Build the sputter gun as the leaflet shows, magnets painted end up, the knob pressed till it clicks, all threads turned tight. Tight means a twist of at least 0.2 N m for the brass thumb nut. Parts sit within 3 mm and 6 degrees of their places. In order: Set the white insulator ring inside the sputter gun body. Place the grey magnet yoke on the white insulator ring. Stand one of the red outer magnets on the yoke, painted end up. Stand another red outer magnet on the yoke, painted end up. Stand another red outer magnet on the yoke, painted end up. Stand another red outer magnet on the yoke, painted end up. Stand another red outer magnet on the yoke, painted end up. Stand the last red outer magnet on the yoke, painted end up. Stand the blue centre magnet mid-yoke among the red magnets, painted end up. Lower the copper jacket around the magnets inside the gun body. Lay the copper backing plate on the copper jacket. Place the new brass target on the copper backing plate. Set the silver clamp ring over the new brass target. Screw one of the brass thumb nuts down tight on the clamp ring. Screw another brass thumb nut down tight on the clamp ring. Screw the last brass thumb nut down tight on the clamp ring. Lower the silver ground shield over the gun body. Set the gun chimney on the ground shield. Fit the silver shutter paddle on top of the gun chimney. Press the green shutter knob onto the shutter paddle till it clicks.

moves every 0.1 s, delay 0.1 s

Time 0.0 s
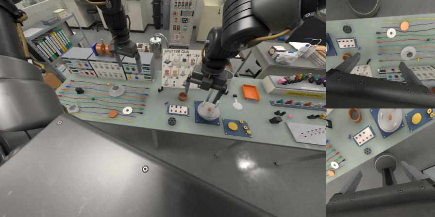C556 R539592325500600500592500460110e571487278 L456591373500600500409500540110e408504336

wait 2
L498499500
L495498500500499500500
L492497499
L489496499500498499500e492497494
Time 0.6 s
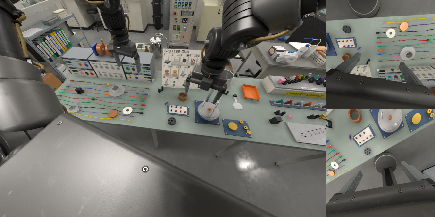C556 R539592325500600500592500460110e571487278 L454590373500600500408500540110e407504336

L486495498499497499500e489496492
L483494498499497499500e487496490
L481493497500497499500e485496489
L479493496499496498500e482496487
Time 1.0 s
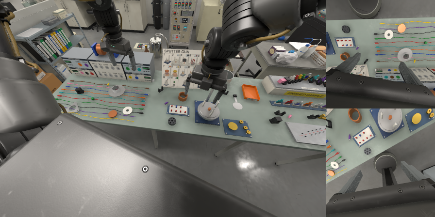C556 R539592325500600500592500460110e571487278 L448588372501600499407502536110e403503332

L476493494498495497500e480497485
L475494493498495497500e478498483
L474495491498495497500e477500483
L473496489498495496500e475501481
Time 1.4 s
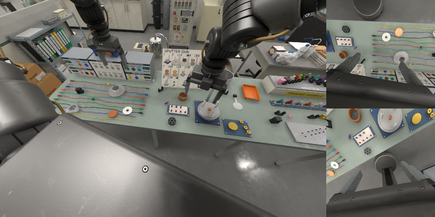C556 R539592325500600500592500460110e571487278 L439585370505600498405506531110e395501326

L474497487497495495500e474503480
L476498486496495493500e474506479
L477501484496496492500e473509479
L479503482496496491500e472512478
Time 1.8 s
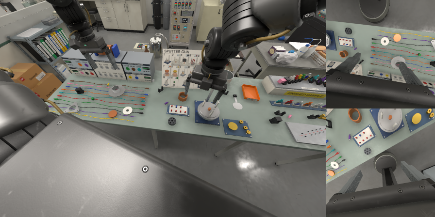C556 R539592325500600500592500460110e571487279 L429584365514599494404515523110e384503318

L483505480495497490500e473515479
L487508479495497489500e474519480
L492510478494498488500e475522481
L497511477494499487500e476526483
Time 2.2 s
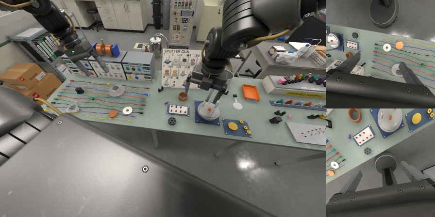C556 R539592325500600500592500460110e571487278 L421587355531594488407533516110e372510308

L502512477493501486500e478529486
L507513477493503484500e481531489
L511512478494504484500
L515510482495504485500
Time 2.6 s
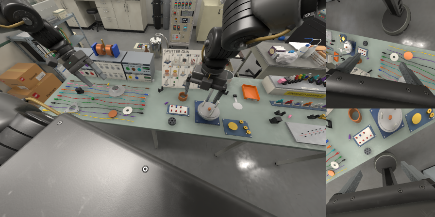C556 R539592325500600500592500460110e571487279 L422592345551584479417554514110e362522302

L518508486496504485500e490534498
L520506488497505485500e494534501
L524504489498507485500e496533504
L526503489498509486500e500534510
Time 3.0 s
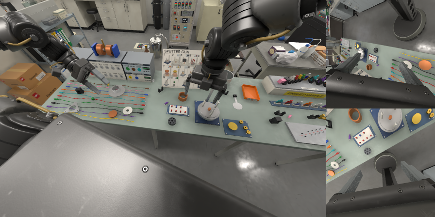C556 R539592325500600500592500460110e571487279 L430596340566569471432572516110e358536300

L528501489498510486500e504531513
L531499490498511486500e507528517
L532497493499511488500e510525520
L533498497499510490500e514522523
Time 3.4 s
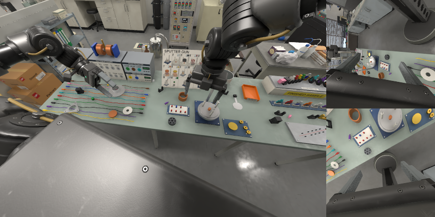C556 R539592325500600500592500460110e571487279 L442596335574554459451584523110e359549305

L532502501501509493500e516517526
L529506504504509496500e518511527
L526508505506509499500e520505526
L524507506508509501500e521501526
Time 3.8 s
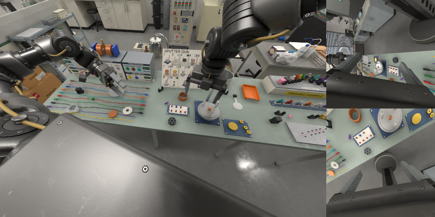C556 R539592325500600500592500460110e571487278 L455597336572549450462587532110e366557316

L522505506509509502500e521496525
L520504506510510503500e522491525
L518503508510510504500e523486525
L516502509511510505500e523481523
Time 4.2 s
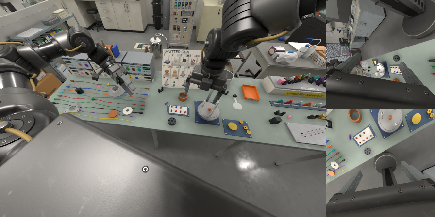C556 R539592325500600500592500460110e571487279 L464600339563558448465581548110e374555327

L512500509511509506500e522479519
L509498510511508507500e522475516
L506497512512508508500e521473515
L502496514513507508500e520469510
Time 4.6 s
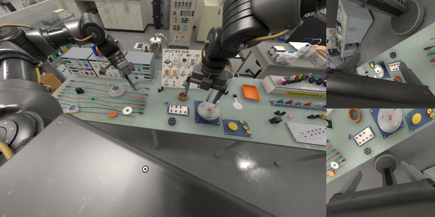C556 R539592325500600500592500460110e571487278 L468599344550571451466568564110e384546336

L499494514512507508500e517467507
L496492515512506509500e517468505
L494491516512505509500e517468503
L492490517512505509500e515467500
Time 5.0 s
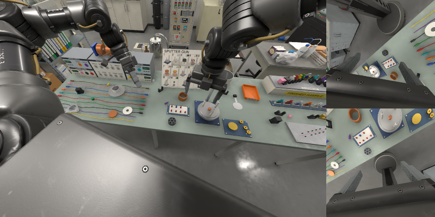C556 R539592325500600500592500460110e571487278 L468597350536585461465551579110e392533339

L490488517512504509500e513467497
L488486517512503509500e511469495
L487485517511502509500e510470493
L486484516510501508500e509471492
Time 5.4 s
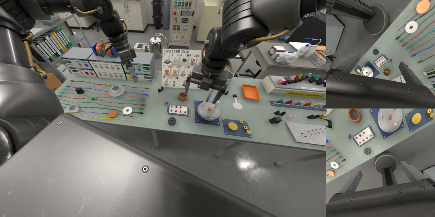C556 R539592325500600500592500460110e571487279 L463592357522594474464532588110e397520338

L485484515509501508500e508474491
L485484514509501508500e507475490
L485485512508501507500e506478490
L487484511508500506500e504480490
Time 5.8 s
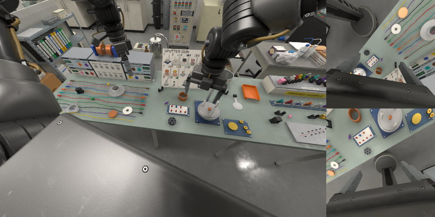C556 R539592325500600500592500460110e571487278 L457585364511599487463516591110e400508335

L487486510507500505500e504483491
L488487508506500505500e504485492
L490489507505499504500e503487493
L492490505504499503500e503489494
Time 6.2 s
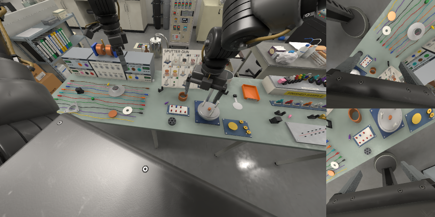C556 R539592325500600500592500460110e571487279 L451579368504600496462505592110e402501331

L494493504503500503500e502492495
L495494503502500502500e502495496
Le501497498
hold
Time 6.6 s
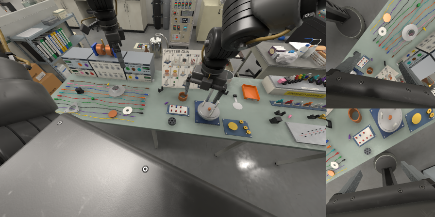C556 R539592325500600500592500460110e571487279 L449576369500600500461500592110e403497328

hold
L500500500
hold
L500501500500500500482
L499508499
L497517498
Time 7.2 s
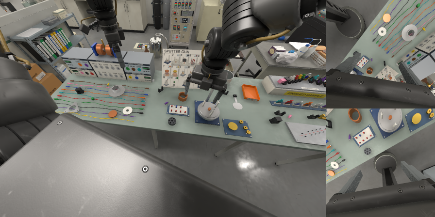C556 R539592325500600500592500460110e571487279 L448576369500600500461500592110e403497328

L494529497
L492539497
L491547496
L491550496e487534512
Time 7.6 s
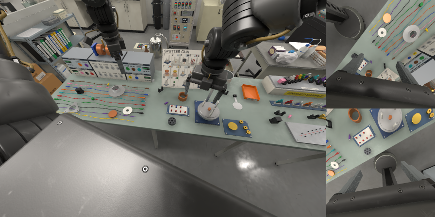C556 R539592325500600500592500460110e571487279 L446588368500600500461500592092e399504331

L491552495e486540513
L491552495e487540511
L491551496501500500500e489538509
L490552496e490541508
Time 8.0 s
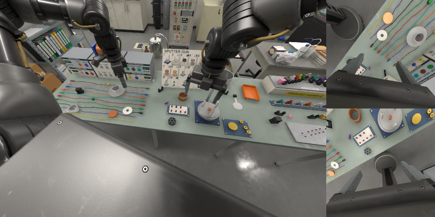C556 R539592325500600500592500460110e571487278 L443609366500600499461501592092e394519336

L490552495e490542506
L490551495e492541504
L490551496e492539502
L491551496e493538501
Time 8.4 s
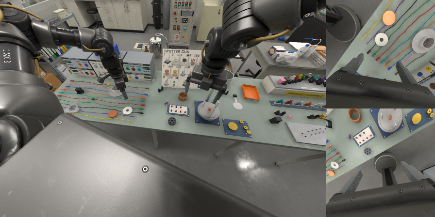C556 R539592325500600500592500460110e571487278 L439629365500600500461500592092e390536339

L491551496e497535501
L491551495
Re501501500 L491547496e500529500
L493541497e500526499
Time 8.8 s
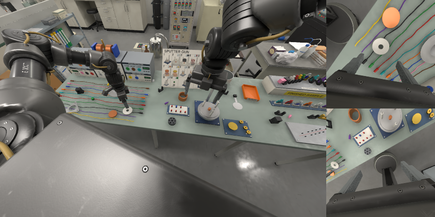C556 R539592325500600500592500460110e571487278 L434653363500600500461500592092e389551340

L494531497
L496521497
L498510498
hold
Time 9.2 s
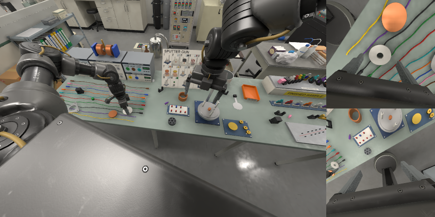C556 R539592325500600500592500460110e571488279 L432668361500600500461500592092e390560339

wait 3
L500500500
hold
hold
L501507499
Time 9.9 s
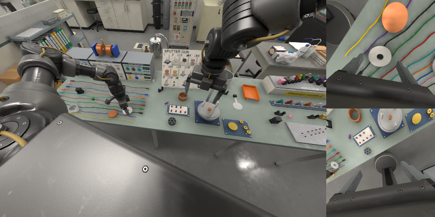C556 R539592325500600500592500460110e571488279 L432668361500600500461500592092e389560339

L501514499
L501517499
L500515500
L500509500
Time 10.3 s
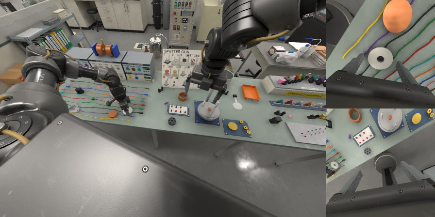C556 R539592325500600500592500460110e571487279 L432673361500600500461500592092e391563340

hold
hold
L500499500500500500470
hold
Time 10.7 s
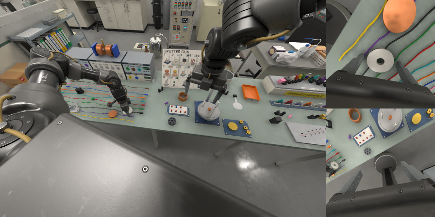C556 R539592325500600500592500460110e571487279 L432676361500600500461500592092e392564340

L500500500
hold
hold
hold
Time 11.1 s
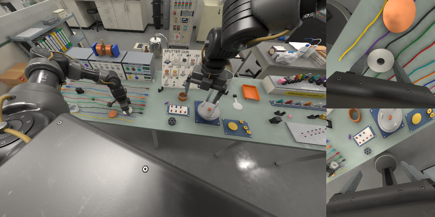C556 R539592325500600500592500460110e571488279 L432675361500600500461500592070e392564340

hold
L500500500500500501490
hold
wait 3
L500492500
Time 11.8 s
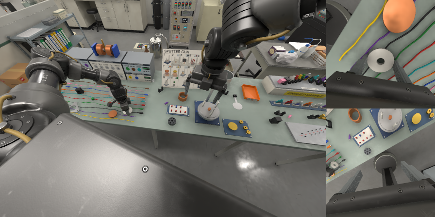C556 R539592325500600500592500460110e571488279 L432675361499600500461500592070e392564341

L500482500
L501473500
L500467498
L500464499
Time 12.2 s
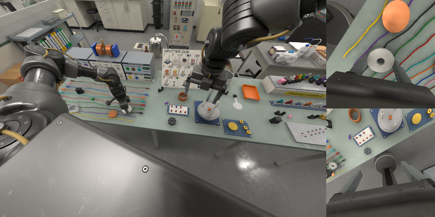C556 R539592325500600500592500460110e571487278 L432669361499600500461500592070e390561339

L500463500e492480496
L501462500e493479496
L501461499e492480495
L501468499
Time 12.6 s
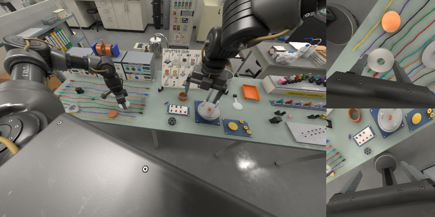C556 R539591325500600500592500460110e571487278 L432653361500600500461499592070e386552337

L500478500500500500500
L500489500
hold
hold
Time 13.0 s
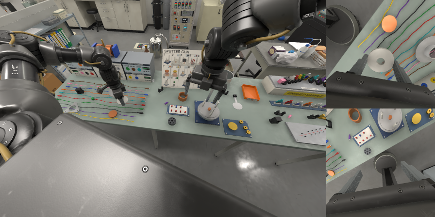C556 R539592325500600500592500460110e571488279 L432644361500600500461500592070e384548336

hold
B501500499
B505500489
B513500472
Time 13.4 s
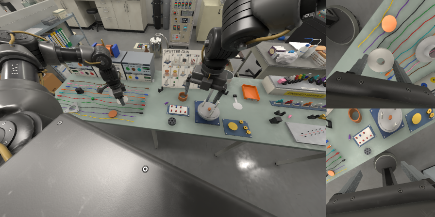C556 R539592325500600500592500460110e571487279 L432643361500600500461500592070e384548336

R503501501 B522499455
R506502503 L505500504 B528499444
B529498442
B526499448
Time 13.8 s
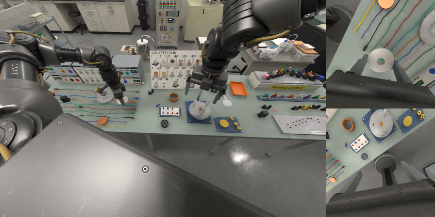C556 R539592325500600500591500460110e572487279 L432643362500600500461500592070e385549336

B520499460
B510500479
R495497495 L496499495
R495498497 L495499496
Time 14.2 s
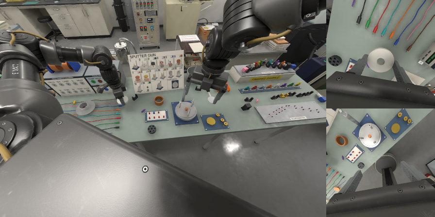C556 R539592325500600500592500460110e570487277 L432643361499600500461500592070e383548335

hold
hold
hold
hold
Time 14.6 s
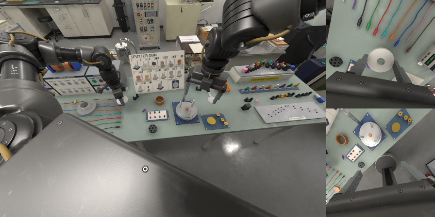C556 R539592325500600500592500460110e572488279 L432643361500600500461500592070e384549336

hold
hold
hold
hold
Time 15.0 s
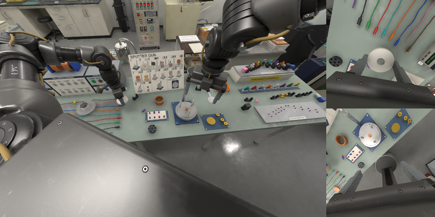C556 R539592325500600500592500460110e571488279 L432643361500600500461500592070e384548336

R509501498500505500500 L510499500500502500500
R518501494500510500500 L522497499500504500500
R529501489500516500500 L535496497500507500500
R538502485500521500500 L545495497500510500500
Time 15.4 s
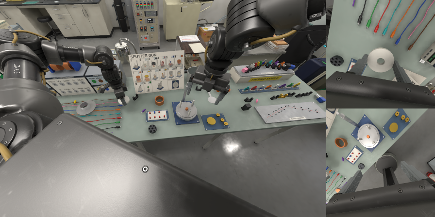C556 R541592324500600500589500455110e575487278 L434643361500600500463500593070e387548337

R545503483500526500500 L553495497500511500500
R548503482500528500500e550506486 L557494496500512500500e549493525
R549503482500529500500e558514486 L557494496500512500500
R550503481500529500500e555515483 L557494497500512500500
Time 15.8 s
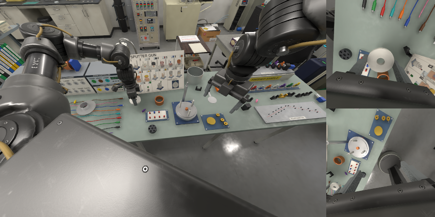C556 R559593318500600500567500426110e591488273 L456641360500600500479500598070e403547348

R549502481500529500500e551516479 L557494496500512500500
R549502481500529500500e547516477 L557494496500512499500
R548502481499529500500e545518475 L556494496500512499500
R549503481499529499500e540516473 L557494496500512500500
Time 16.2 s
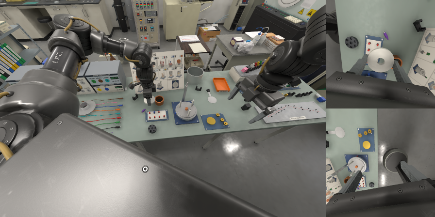C556 R580594310500600500530501405110e614494265 L480639359500600500496500600070e425544355

R549503482500529499500e538518471 L557495496500512500500
R548503482500528500500e535519471 L557494497500512500500
R545503483500527500500 L557494497500512499500
R539502485500523499500 L556494497500512499500
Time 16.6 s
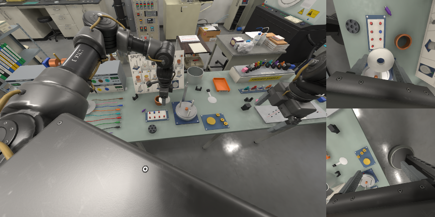C556 R601595303500600500488500401110e630502253 L504637358500600500514500599070e449543356

R529500489500517499500 L555494497500512500500
R518500493500512500500 L553494497500512500500
R509500496 L547495497501511499500
L537498498501509499500
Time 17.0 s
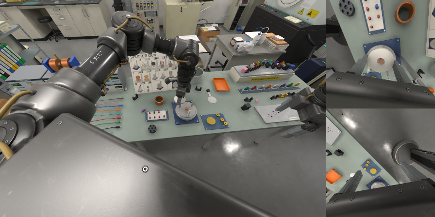C556 R614596298500600500461500408110e637506244 L528634357500600499531501595070e472543352

R499500500500500499500 L524503499500506500500
L513508500500502500500
L505507500
L501503500
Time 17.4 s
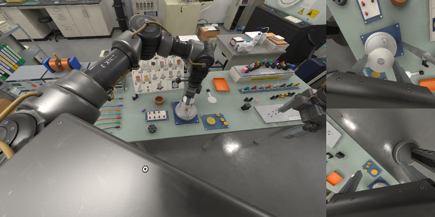C556 R615596298500600500460500408110e637506244 L539635356500600500540501592070e484544347

R500499500
hold
hold
hold
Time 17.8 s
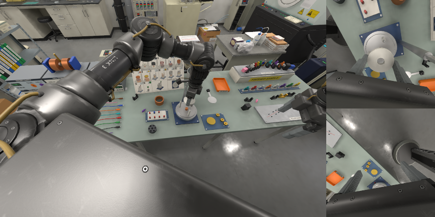C556 R615596298500600500460500408110e638506244 L540636356500600500540500592070e484545347

hold
L500504499
L500509499
L500514499
L500517500e503507499
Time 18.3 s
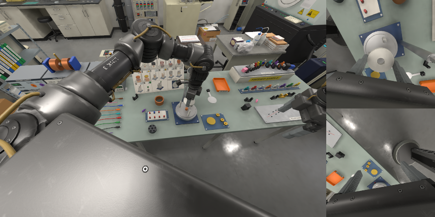C556 R615596298500600500460500408110e638506244 L540638356500600500540500592070e485546347

L500518499e503508500
L499518499
L499519500
L500519500
